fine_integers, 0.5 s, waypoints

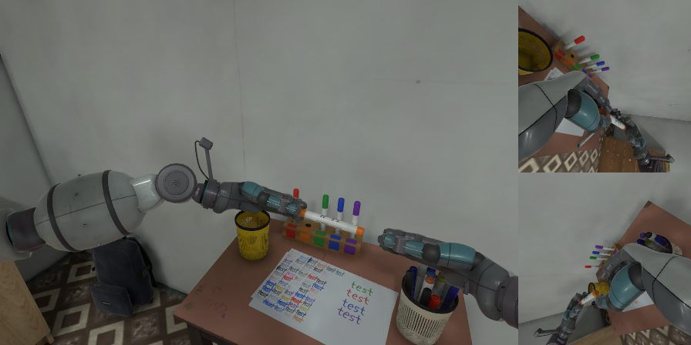R 640 -245 248, -11 99 0, 81 9 -57, 39, tips 21 28 154, 33 88 154, 9 88 154. L 616 -56 251, 12 -99 -1, -82 -10 57, 6, tips 22 -45 153, 33 -69 154, 9 -73 154. Base. Camera 182 -328 595, 68 58 -45, 64 -77 -2
64016,-24513,24848,-13835,-8236,-6599,3943,2106,2802,15357,3327,8791,15420,881,8779,15396,61639,-5575,25116,14976,-6738,8443,596,2155,-4459,15303,3346,-6855,15381,936,-7336,15415,0,0,0

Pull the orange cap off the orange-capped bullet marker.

63222,-18485,24818,-13837,-8157,-6540,2954,2119,3532,15261,3328,8438,15406,880,8516,15381,61639,-5583,25120,14982,-6742,8436,0,2162,-5335,15032,3262,-6528,15247,907,-6821,15197,0,8,-1
